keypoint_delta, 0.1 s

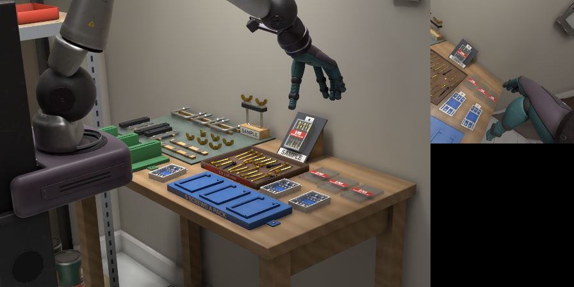R 194 402 1465, 0 100 0, 76 0 65, 96, tips 15 -12 123, 21 106 124, 4 106 125, -13 107 122, -28 104 102. Base. Camera 653, -1 32 95, 100 4 0

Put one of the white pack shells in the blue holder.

R500503500 B500500500
